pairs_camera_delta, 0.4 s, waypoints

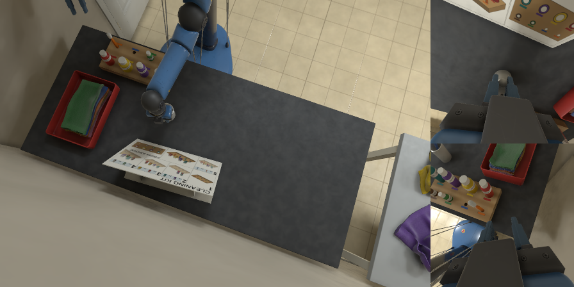R -593 -581 1105, 9 70 71, -99 16 -3, 40. L -223 -109 1111, 0 18 98, -99 -11 2, 18. Base. Camera 1188, 0 -18 -98

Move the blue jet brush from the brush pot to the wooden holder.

L: position x=+0 y=+0 z=-6 grip=-18 | base forward=+0 left=+0 turn_left=+0.0
